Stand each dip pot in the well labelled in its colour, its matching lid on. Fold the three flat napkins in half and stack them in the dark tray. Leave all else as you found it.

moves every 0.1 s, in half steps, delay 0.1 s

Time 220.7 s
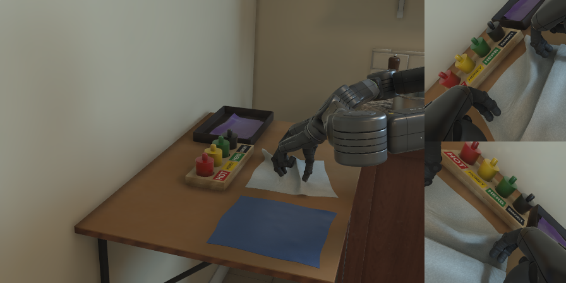C521 R570655609492600502403491521056t515511624i524583625m506583625r490540566l479539560e648613665 L560648564500600500582500442050t515486624i523421625m506421625r490460566l479461559e573587471

hold
hold
R508498498t500497500i500502500m500502500
R514498495
R518498493t500495500i500504500m500504500
R518498495t500498500i500502500m500502500
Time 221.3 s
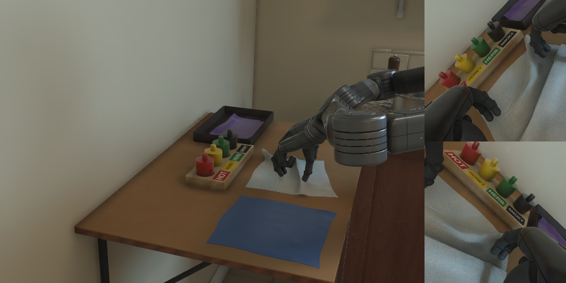C521 R571655608492600501403491521063t515508624i524586625m506586625r490540566l479539560e648613665 L560648564500600500582500442050t515486624i523421625m506421625r490460566l479461559e573587471

R518498493t500495500i500505500m500505500
R518498493t500498500i500502500m500502500
R518498493t500495500i500505500m500505500
R518498493t500498500i500502500m500502500
R518498493t500494500i500505500m500506500
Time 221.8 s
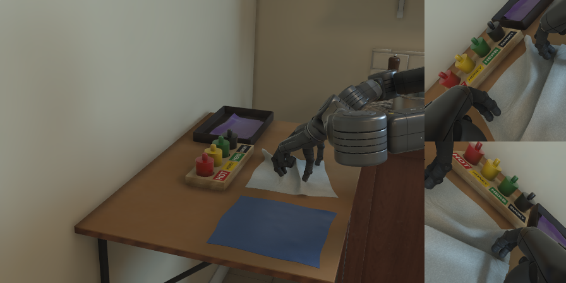C521 R575655606492600501403491521074t515503624i524592625m506591625r490540566l479539560e649614666 L560648564500600500582500442050t515486624i523421625m506421625r490460566l479461559e573587471

R518498493t500498500i500502500m500502500
R518498493t500494500i500505500m500505500
R518498493t500498500i500502500m500502500
R518498493t500495500i500505500m500505500
R518498493t500498500i500502500m500503500
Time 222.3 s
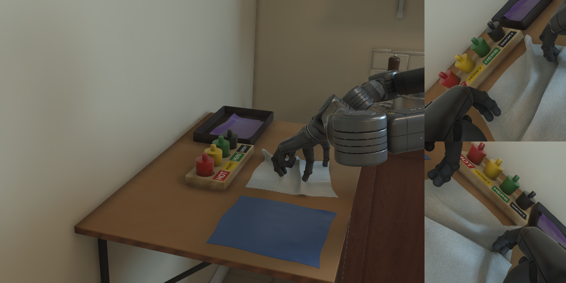C521 R578655605492600502403491521085t515497624i524597625m506597625r490540566l479539560e650614666 L560648564500600500582500442050t515486624i523421625m506421625r490460566l479461559e573587471

R516496493t500495500i500504500m500505500
R514496495i500503500
R510498495t501496499
Rt501499500
hold
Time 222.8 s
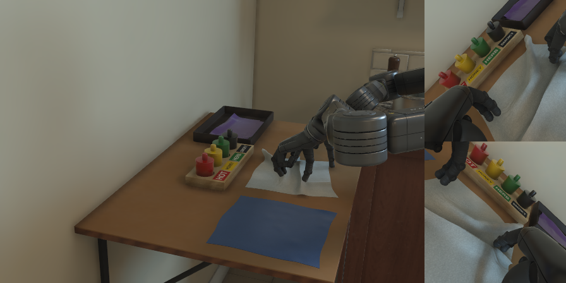C521 R581655603492600502403492521096t515491624i524602625m506602625r490540566l479539560e650615666 L560648564500600500582500442050t515486624i523421625m506421625r490460566l479461559e573587471

hold
Rt500501500
R502492502t500499500i500501500m500501500
R500486502
R494482504500502500500i500501500m500502500
R484482507500504498500
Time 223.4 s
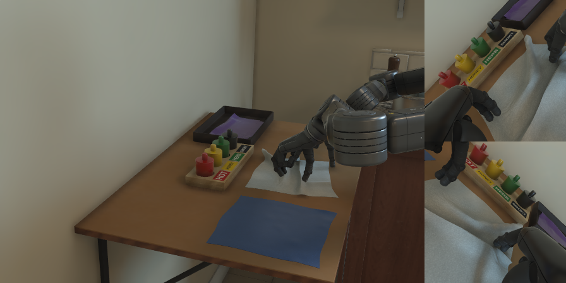C521 R581654604492600502403491521096t515490624i524603625m506603625r490540566l479539560e649614666 L560648564500600500582500442050t515486624i523421625m506421625r490460566l479461559e573587471

R475488513500506498500
R469494518500506498500
R467500520500506496500
R467500520500508496500
R469500518498508496500
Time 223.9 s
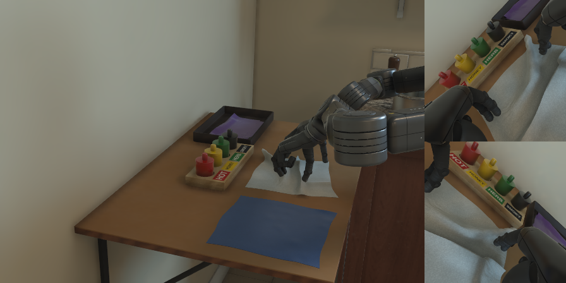C521 R574653607494600502403494525096t515490624i524604625m507604625r490540566l479539560e646612665 L560648564500600500582500442050t515486624i523421625m506421625r490460566l479461559e573587471

R475502515498506498500
R481506513500504498500
R490510509
R496512504
R500512500
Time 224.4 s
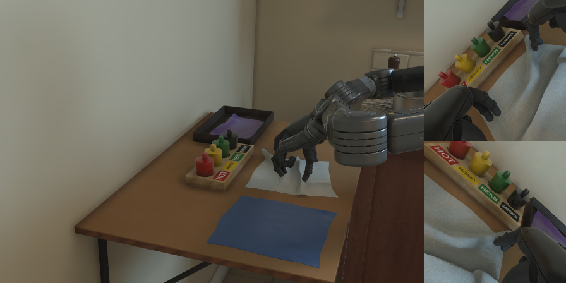C521 R569654610497600501404496529096t515490624i524604625m507604625r490540566l479539560e645612664 L560648564500600500582500442050t515486624i523421625m506421625r490460566l479461559e573587471

R502508500
hold
hold
hold
R508498498
R514498495
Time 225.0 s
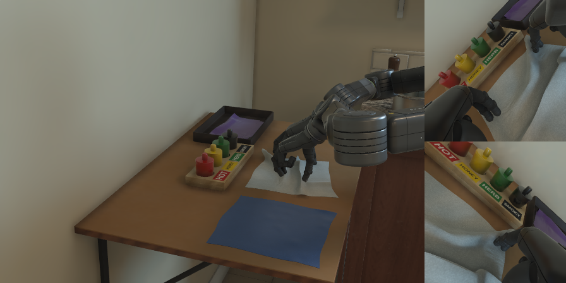C521 R569656610496600502404496529096t515490624i524604625m507604625r490540566l479539560e645612664 L560648564500600500582500442050t515486624i523421625m506421625r490460566l479461559e573587471

R518498493
R520498493
R518498493
R518498493
R518498493
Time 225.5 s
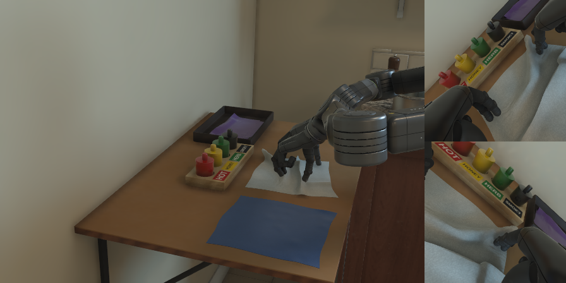C521 R572656608496600502404496529096t515490624i524604625m507604625r490540566l479539560e646613664 L560648564500600500582500442050t515486624i523421625m506421625r490460566l479461559e573587471

R518498493
R518498495
R518498493
R520498493
R520498493e506510500
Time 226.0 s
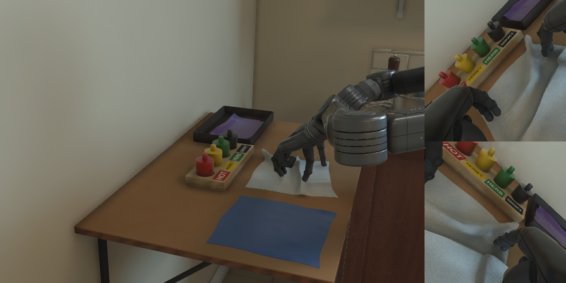C521 R576656607496600501404496529096t515490624i524604625m507604625r490540566l479539560e647613665 L560648564500600500582500442050t515486624i523421625m506421625r490460566l479461559e573587471

R518498493
R518498493
R518498493
R518498493
R516498493
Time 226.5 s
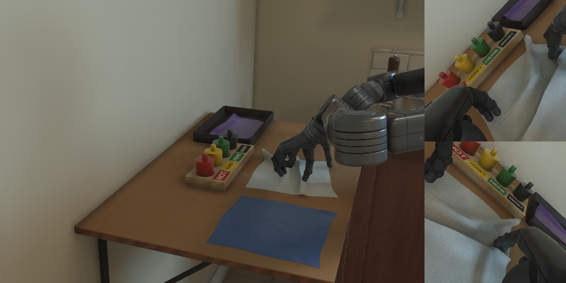C521 R580656605496600502404496529096t515490624i524604625m507604625r490540566l479539560e648615665 L560648564500600500582500442050t515486624i523421625m506421625r490460566l479461559e573587471

R514498493
R510498497
R506498500
hold
hold
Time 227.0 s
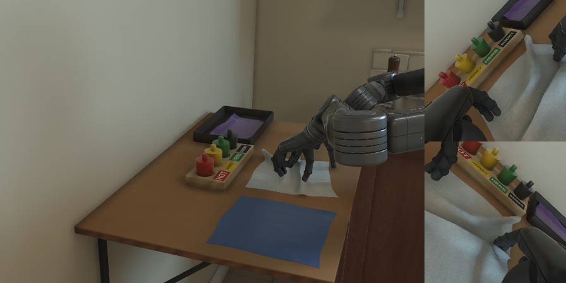C521 R582656604496600502404496529096t515490624i524604625m507604625r490540566l479539560e648615665 L560648564500600500582500442050t515486624i523421625m506421625r490460566l479461559e573587471

R500490500
R496484502500500502500
R486482507
R479486511500500502500
R471490514
R467494514
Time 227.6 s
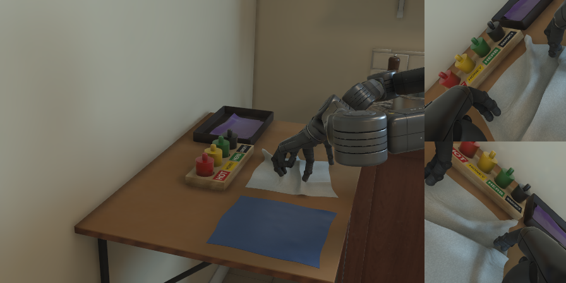C521 R579653606496600502404495529096t515490624i524604625m507604625r490540566l479539560e647613665 L560648564500600500582500442050t515486624i523421625m506421625r490460566l479461559e573587471

R465498516
R467498516500500502500
R473500515
R479504511
R488508509
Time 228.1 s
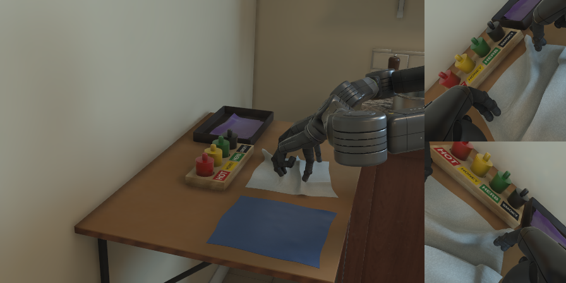C521 R571653609495600502404495529096t515490624i524604625m507604625r490540566l479539560e646612664 L560648564500600500582500442050t515486624i523421625m506421625r490460566l479461559e573587471

R494512502
R500512502
R502510500
hold
R502502500
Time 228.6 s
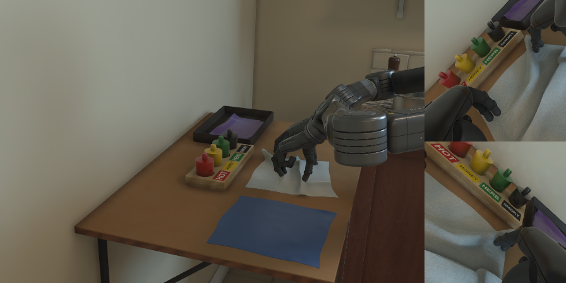C521 R569656610495600502404495529096t515490624i524604625m507604625r490540566l479539560e646613664 L560648564500600500582500442050t515486624i523421625m506421625r490460566l479461559e573587471

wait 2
R508500498
R514500495
R520500493
R522500493t500499500
R520500493t500498499
